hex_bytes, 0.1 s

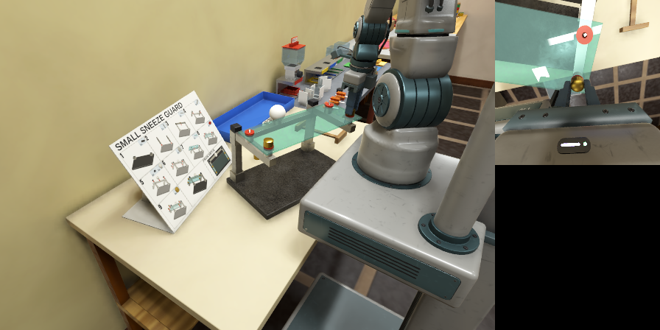R 310 384 865, -3 100 5, 67 -1 74, 25. Base. Camera 630, -1 56 83, 100 2 0

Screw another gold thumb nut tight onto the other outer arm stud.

7FC7FF7F8800800800FCC800800800
